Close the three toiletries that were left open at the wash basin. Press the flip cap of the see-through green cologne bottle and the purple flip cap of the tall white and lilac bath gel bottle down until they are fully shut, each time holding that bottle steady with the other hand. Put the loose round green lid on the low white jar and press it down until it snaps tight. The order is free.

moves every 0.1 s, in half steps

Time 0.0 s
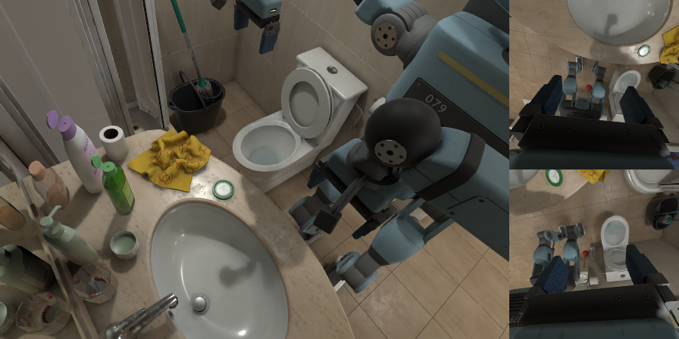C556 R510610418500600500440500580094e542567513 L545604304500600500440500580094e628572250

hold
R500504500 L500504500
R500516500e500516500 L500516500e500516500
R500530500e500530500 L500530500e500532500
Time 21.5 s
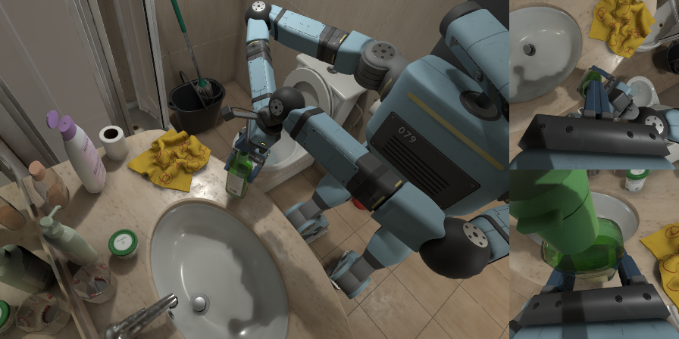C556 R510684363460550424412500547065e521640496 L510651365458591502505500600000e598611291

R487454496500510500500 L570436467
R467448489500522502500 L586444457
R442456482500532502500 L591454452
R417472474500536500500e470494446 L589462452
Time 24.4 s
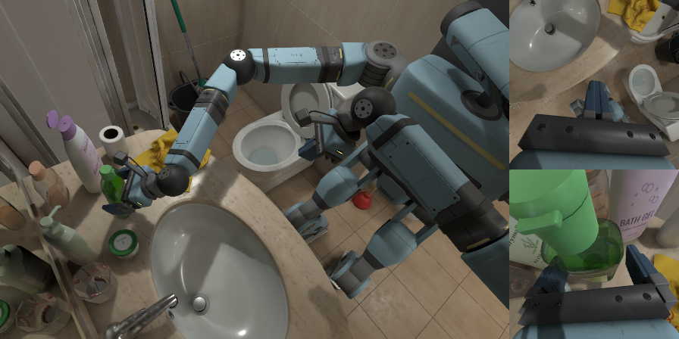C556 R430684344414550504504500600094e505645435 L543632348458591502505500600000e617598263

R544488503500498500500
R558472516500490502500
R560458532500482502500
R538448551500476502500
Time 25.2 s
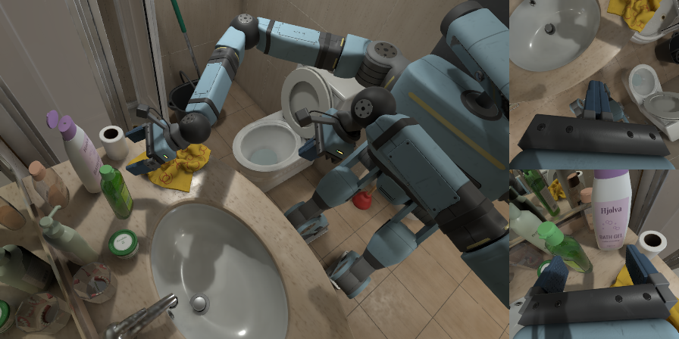C556 R438663364412543479477500597094e507637467 L543632348458591502505500600000e617598263

R433460550498494514500
R422478530498504512500
R419494509496512510500
R438504496497514506500
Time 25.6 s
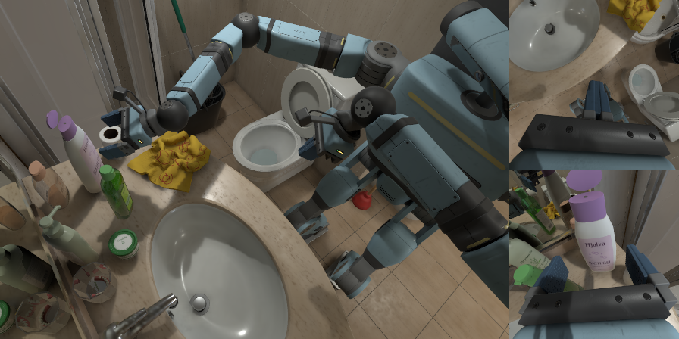C556 R421660369408535482481500598094e508637468 L543632349458591502505500600000e617598263

R459506493499512504500
R481504495
hold
hold
hold
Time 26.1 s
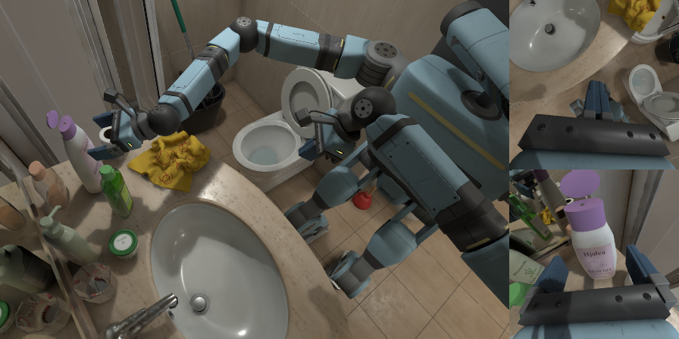C556 R417660368407534485484500599094e507638464 L543632348458591502505500600000e617598263

hold
hold
L500500500
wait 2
R481502495500504500500
R461506492500506500500
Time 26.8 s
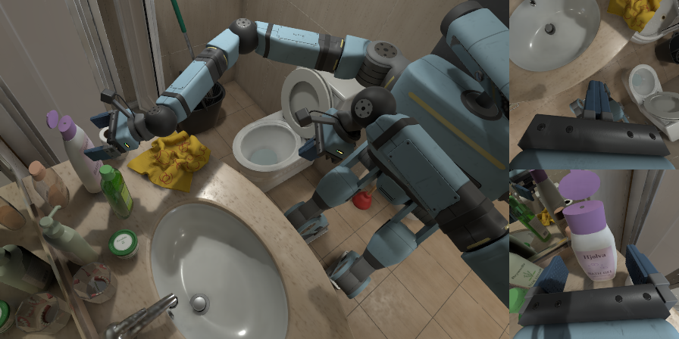C556 R414660368407534487486500599094e506638462 L543632349458591502505500600000e617598263

R451508490500504500500
R449508492500502500500
R454504495500502500500
R464502496
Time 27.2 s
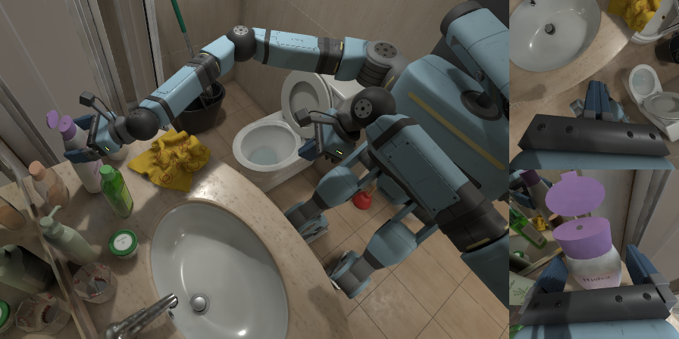C556 R404662366407534489488500599094e505639454 L543632348458591502505500600000e617598263

R470500495
R474502496
R486500498
R496500501
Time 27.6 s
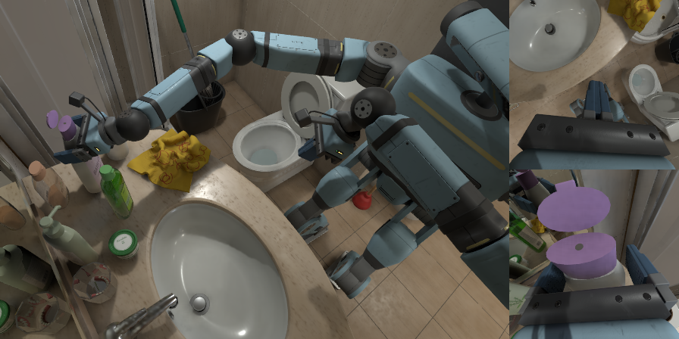C556 R399662366407534489488500599094e504639449 L543632348458591502505500600000e617598263

hold
R500500500500500500460
R500500500500500500460
R500500500500500500460
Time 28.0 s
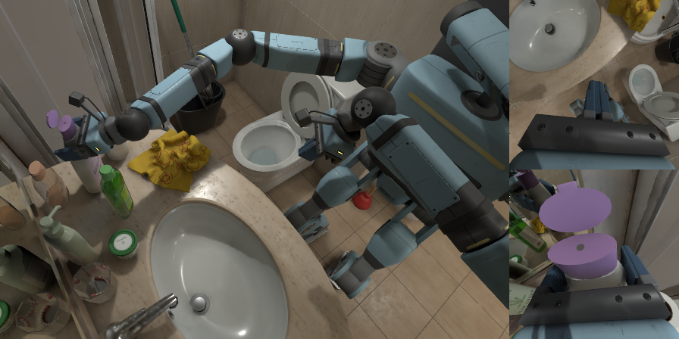C556 R399662366407534489488500599079e504639449 L543632348458591502505500600000e617598263

R500500500500500500490
R500500500500500500490
R500500500500500500490
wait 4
R508480501500498500500
R522458504500492500500
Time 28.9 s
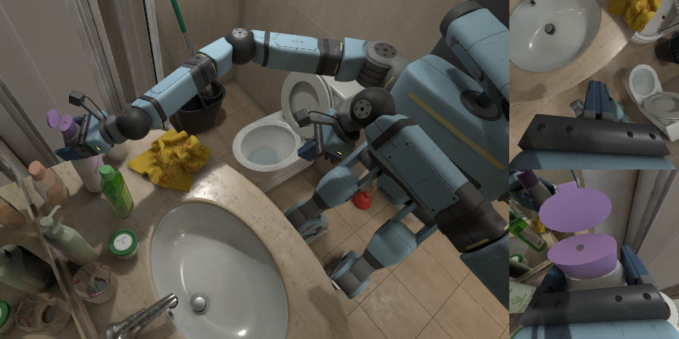C556 R400661366407534489488500599079e504638450 L543632348458591502505500600000e617598263

R550444504500482500500
R580440507500474500500
R596442508498470500500
R601452504498468500500
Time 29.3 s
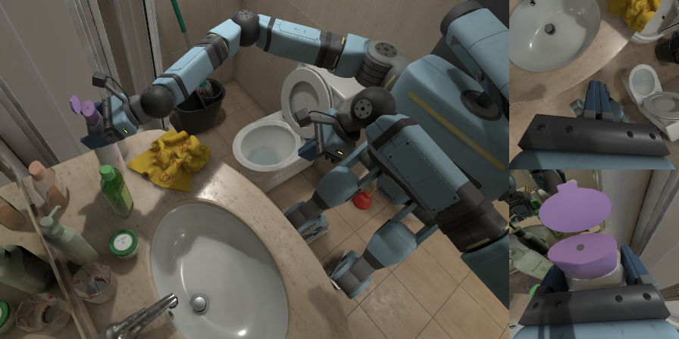C556 R418649367411535469467500595079e507634466 L543632348458591502505500600000e617598263

R601462500500468502500e524480575 Le500502500
R604468497500470500500
R608478494500472500500
R609488490500472500500
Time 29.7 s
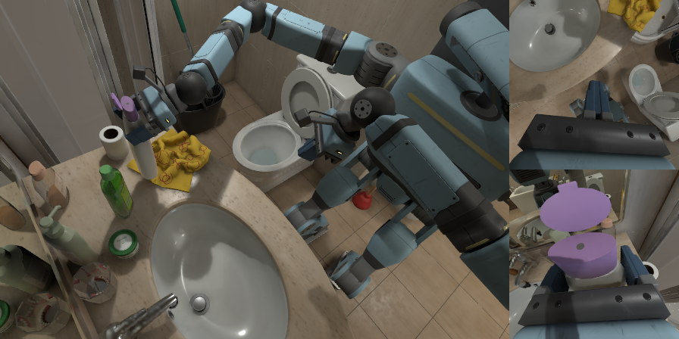C556 R438644366419534453450500586079e512631481 L543632348458591502505500600000e617598263

R610494486500474500500
R610498486500476500500
R610500486500476500500
R610500486500474500500
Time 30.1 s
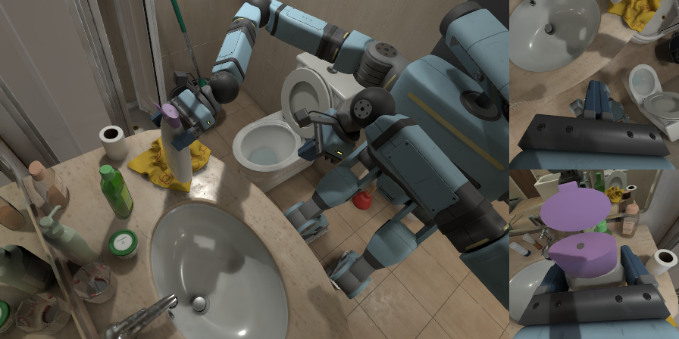C556 R465644363431535437433500574079e517631490 L543632348458591502505500600000e617598263

R610502486500474502500e516496525
R609506488500476502500e513498522 L498500500
R609518488500476500500e511504518 L476500500
R603530489500476500500e510508514 L449500500
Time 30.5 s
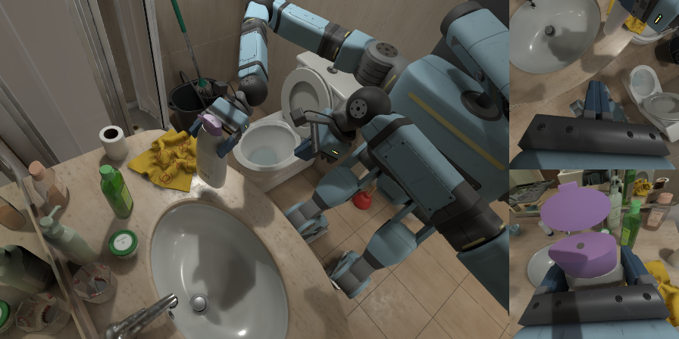C556 R489648361443534425420500560079e520632495 L539632348458591502505500600000e616598264

R595542489500476500500 L425500500
R586548492500478500500 L409500499
R568546495500484500500 L401500500
R545538497500490498500 L400502504
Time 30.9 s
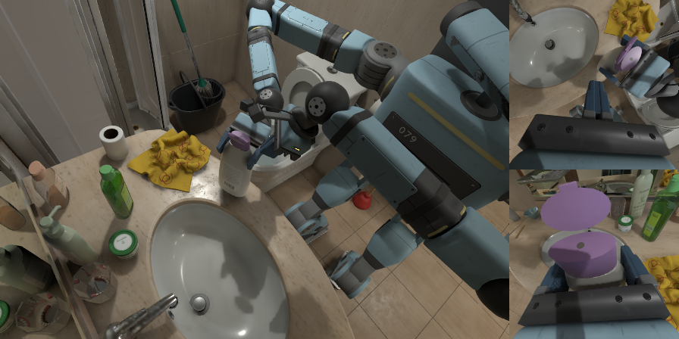C556 R506658359454534418413500549079e521635497 L519632348458591502505500600000e608601274

R522530500500494498500 L405508513
R508524501 L414512518
R502514500 L432510519
L455508515
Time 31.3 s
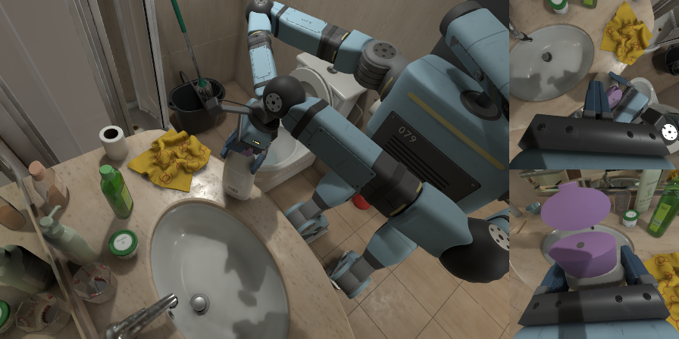C556 R507662359456534417412500547079e521637497 L502634352458591502505500600000e600605288

R502500500 L479504507
L494502501
hold
hold
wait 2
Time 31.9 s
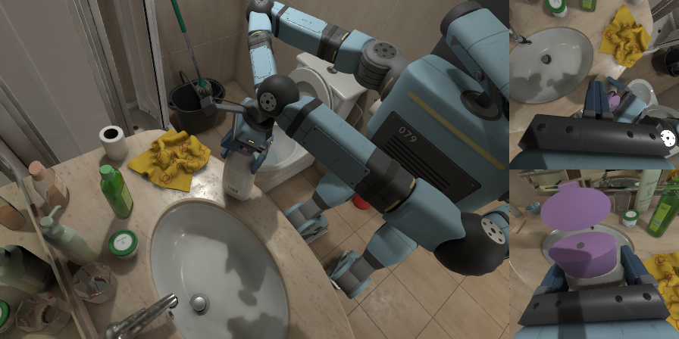C556 R508662359456534417412500547079e521637497 L500635353458591502505500600000e599606291

hold
L508510513
L516520529
L518518535
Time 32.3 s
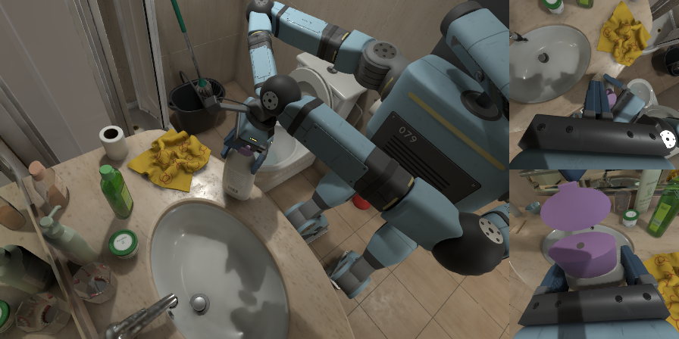C556 R508662359456534417412500547079e521637497 L502638357458591502505500600000e598606292

L518508535
R500500500500498500500 L518504535
L517504533
R500500500500500500500 L514506527
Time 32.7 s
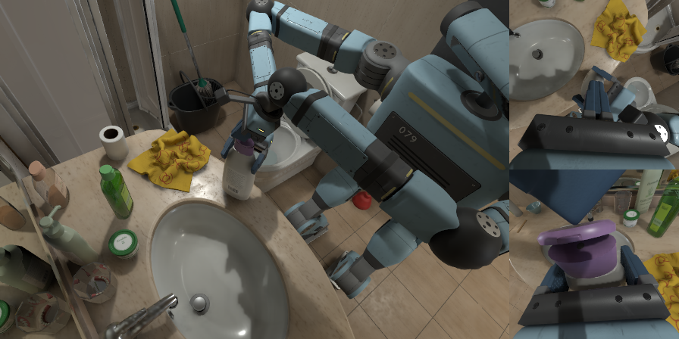C556 R508662359456534417411500547079e521637497 L506639364458591502505500600000e598606294

L511510520
L506514511
L503516505
L500516500
